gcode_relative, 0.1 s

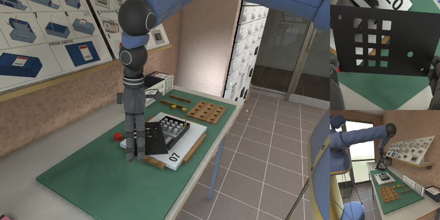R 643 20 113, -1 1 -100, -63 78 2, 152, tips 0 -102 171, 15 101 172, -15 100 172. Base. Camera 289 493 522, 41 -79 -46, -87 -49 6

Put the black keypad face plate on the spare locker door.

G91 G1 X2.0 Y-21.9 Z0.2 A0.1 B0.0 C-4.4 S152.3
